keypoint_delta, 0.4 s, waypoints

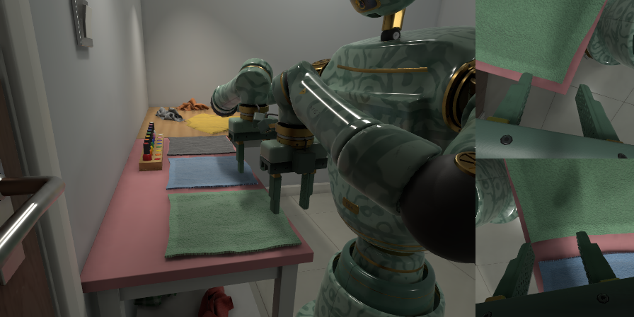R 41 249 682, 1 100 0, -95 1 -30, 49. L 103 253 491, 0 100 0, 95 0 31, 51. Base. Camera 1132, 1 32 95, 100 -2 0

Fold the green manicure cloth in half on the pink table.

R500500501 L500500501499500500499500499 B504531447
